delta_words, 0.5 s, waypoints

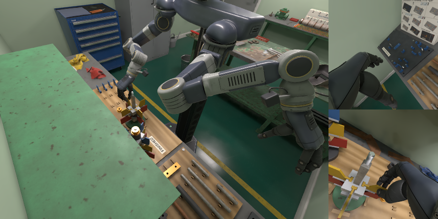R -172 619 642, 6 99 -12, -80 -2 -60, 5, tips 15 36 125, 25 55 126, 6 57 125, -10 43 56, -22 42 51. L 353 369 199, 0 100 0, -52 0 86, 96, tips 15 12 123, 21 -106 124, 4 -106 125, -13 -107 122, -28 -104 102. Base. Camera 791, 5 74 68, 100 -7 0

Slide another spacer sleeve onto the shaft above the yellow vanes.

R left 57 up 16 near 19 tipnear 4 cw 15 tipright 3 open 52t500475499i499529500m500527500r500498508l500498505 L away 1 B500500500
